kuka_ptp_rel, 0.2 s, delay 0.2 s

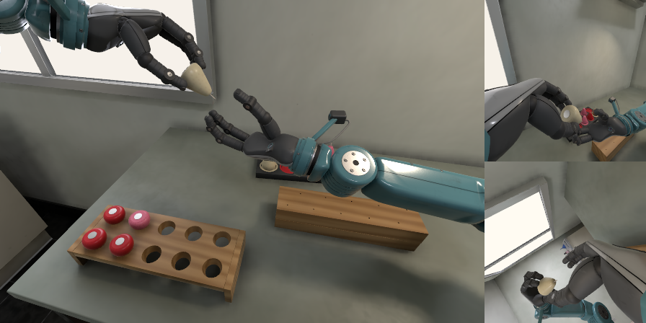R joints 67 59 -63 124 138 8 100, 545 -99 272, 31 64 70, 59 45 -67, 66, tips 15 6 125, 21 88 126, 4 87 125. L joints 96 15 -43 75 95 -70 25, 567 -44 331, -30 -64 -70, -74 62 -25, 33, tips 16 -21 124, 24 -69 125, 7 -69 125. Torso joints 214. Base. Head -16 38. Camera 191 -24 440, 76 -22 -61, -28 -96 0

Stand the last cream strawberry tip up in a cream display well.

R: PTP_REL {A1 6.82, A2 -1.64, A3 -5.30, A4 -0.69, A5 4.13, A6 2.36, A7 -1.47}
R: GRIP(55.0)
R: SET_thumb({thumb_x 0.1, thumb_y 2.2, thumb_z 0.0})
R: SET_index({index_x 0.0, index_y -1.6, index_z 0.0})
R: SET_middle({middle_x 0.0, middle_y -3.0, middle_z 0.0})
L: GRIP(18.4)
